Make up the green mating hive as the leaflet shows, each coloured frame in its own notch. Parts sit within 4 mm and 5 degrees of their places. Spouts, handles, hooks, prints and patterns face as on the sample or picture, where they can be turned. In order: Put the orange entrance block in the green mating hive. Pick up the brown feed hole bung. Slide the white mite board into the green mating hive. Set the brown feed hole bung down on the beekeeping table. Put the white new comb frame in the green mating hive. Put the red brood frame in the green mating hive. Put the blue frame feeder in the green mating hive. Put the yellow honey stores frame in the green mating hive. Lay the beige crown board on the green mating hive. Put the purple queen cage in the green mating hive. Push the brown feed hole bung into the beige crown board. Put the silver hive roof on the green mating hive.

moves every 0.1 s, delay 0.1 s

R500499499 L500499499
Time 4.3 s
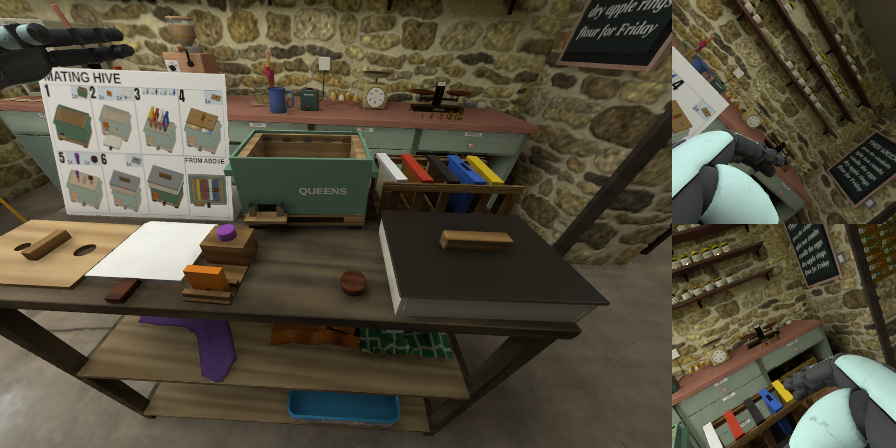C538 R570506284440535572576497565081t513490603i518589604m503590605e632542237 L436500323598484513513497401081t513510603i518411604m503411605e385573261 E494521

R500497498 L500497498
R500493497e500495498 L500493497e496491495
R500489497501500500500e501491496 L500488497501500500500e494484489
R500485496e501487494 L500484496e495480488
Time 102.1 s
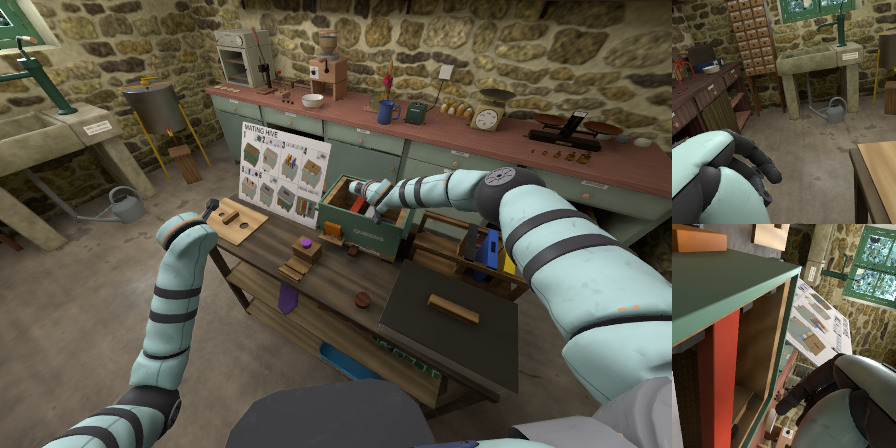C545 R520620414532555577409494541022t513516604i513562606m506536562e565556321 L409609347499582557600507493024t514486591i514436591m505464562e421620262 E494545

R504484496t500504500i500495499m500500499
R513485492499500500500t500501500i500499500m499500500e513485499
R524491488t500505500i500496500m500500499e521487497
R535498484498500501500t500499500i500502500m500500501e531491493
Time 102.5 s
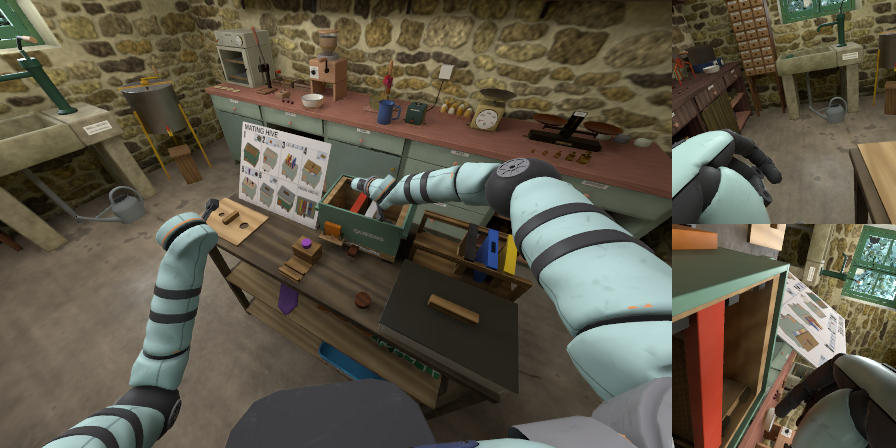C545 R525615412532555577409495541018t513518604i513560605m505536562e572549320 L409609347499582557600506493024t514486591i514436591m505464562e422620261 E494545

R544504480497500501500t500499500
R548507479497500500500
R548506479497500500500
R548507478497501500500
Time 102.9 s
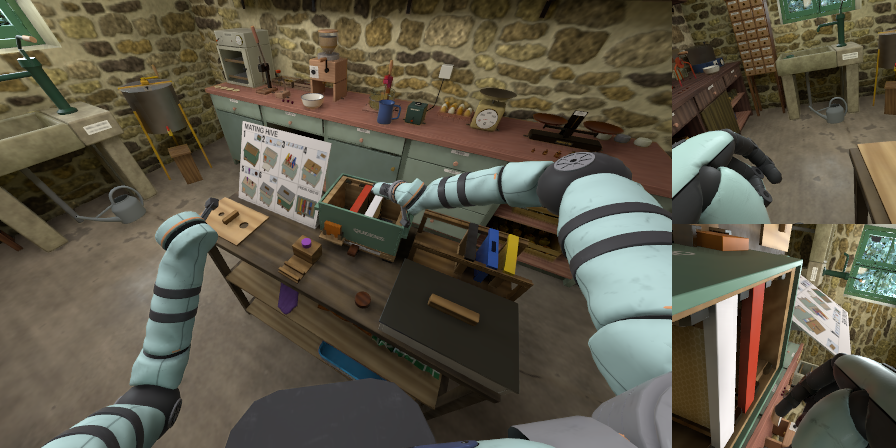C545 R543617403531559575409495542019t513517604i513561605m505536563e590547314 L409608347499582557600507493024t514486591i514436591m505464562e421620262 E494545

R548506478497501501500
R547506478497500501500e532501478
R547506478497500500500
R547506478497500500500
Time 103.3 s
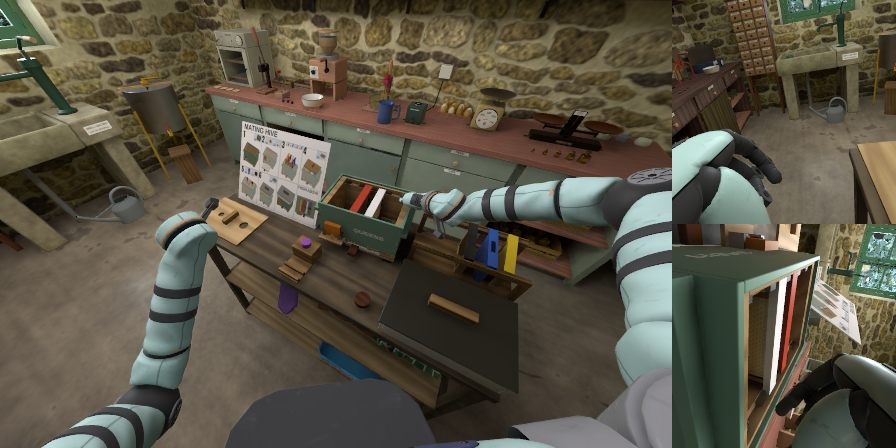C545 R565621394531562572409496542020t513517604i513562605m505536563e606548303 L409608347499582557600507493024t514486591i514436591m505464562e421620262 E494545

R547507478
R547506478498501500500
R547506478497501501500
R546507479497500501500
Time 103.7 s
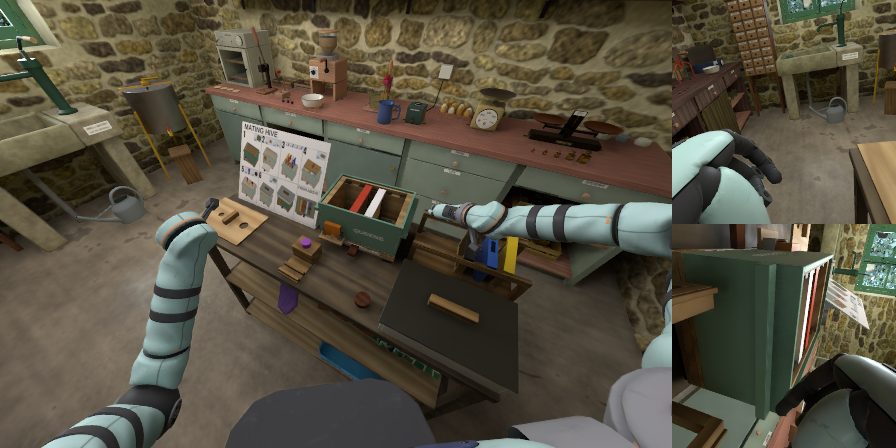C545 R586624385531565569410498543020t513517604i513562605m505536563e618552289 L409608347499582557600507493024t514486591i514436591m505464562e421620262 E494545

R546506479497500500500
R547506478497500500500
R547506478498501500500
R545505479498501500500
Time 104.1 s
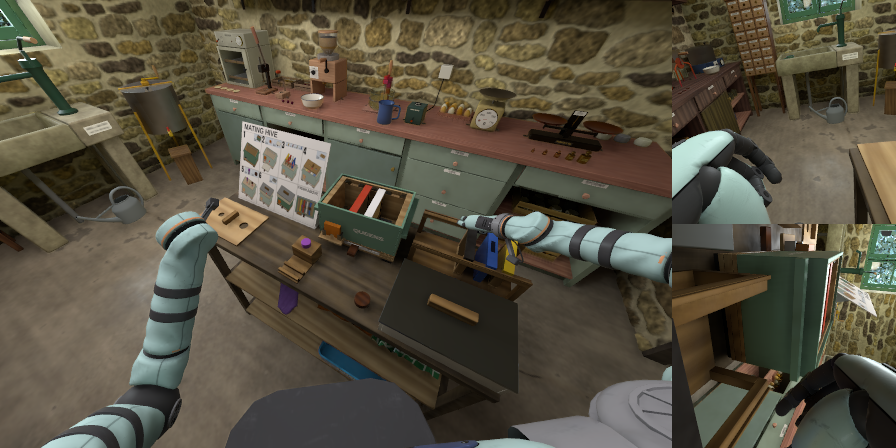C545 R608628375531569566410500543020t513517604i513562605m505536563e626561274 L409608347499582557600507493024t514486591i514436591m505464562e421620262 E494545

R540504482
R529503486499500501500
R518502491
R508499496
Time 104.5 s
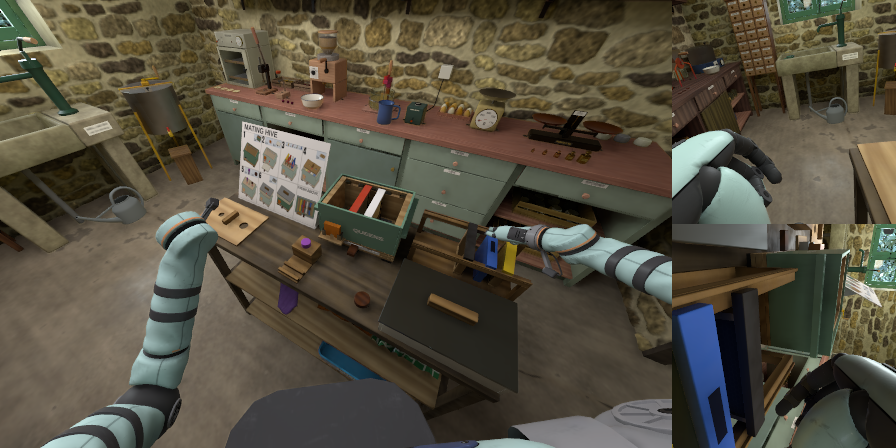C545 R623631369530571564410500543020t513517604i513562605m505536563e628566267 L409608347499582557600507493024t514486591i514436591m505464562e420620262 E494545

R501498498500501499500
hold
hold
hold
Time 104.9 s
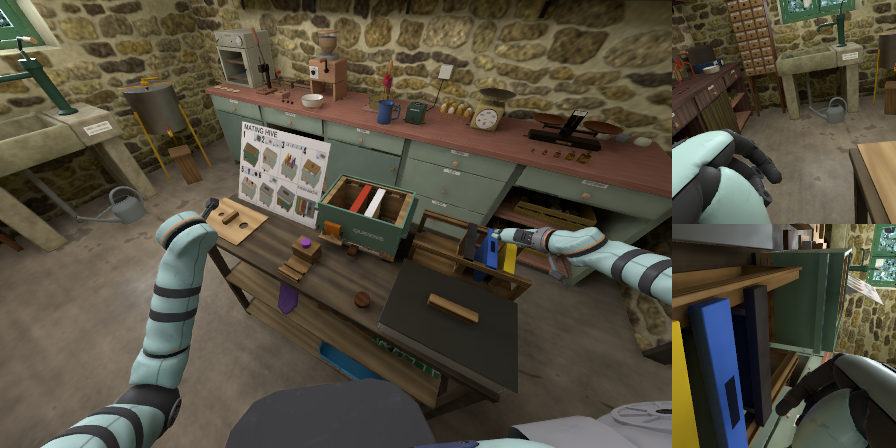C545 R625631368531571563410500544020t513517604i513562605m505536563e628566266 L409608347499582557600507493024t514486591i514436591m505464562e421620262 E494545

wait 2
R498497500
hold
R498498499
hold
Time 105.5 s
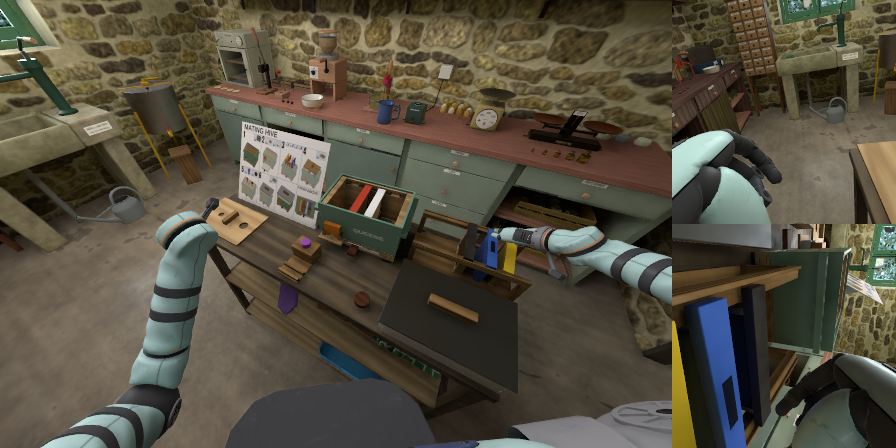C545 R624631368531571563410500544020t513517604i513562605m505536563e628566267 L409608347499582557600507493024t514486591i514436591m505464562e421620262 E494545

hold
R497504498
R496510497
R495517496500501500500
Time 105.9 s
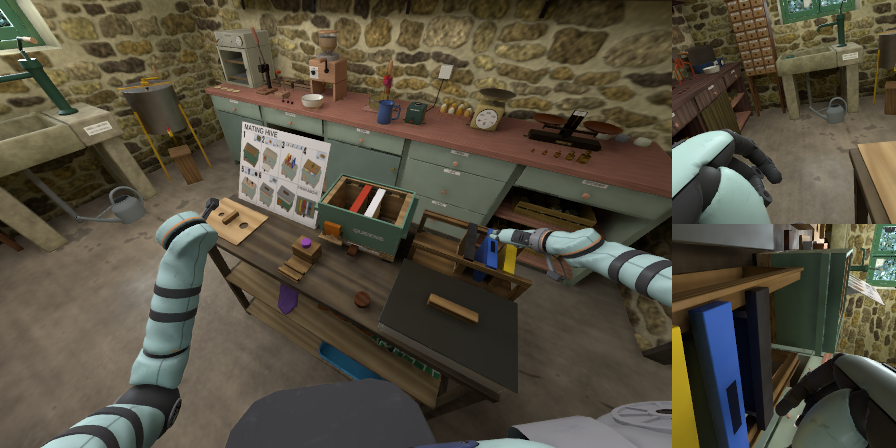C545 R624633368531571563410500544020t513517604i513562605m505536563e628566267 L409608347499582557600507493024t514486591i514436591m505464562e421620262 E494545

R493521496
R495518497500501500500
R498512498
R499505498
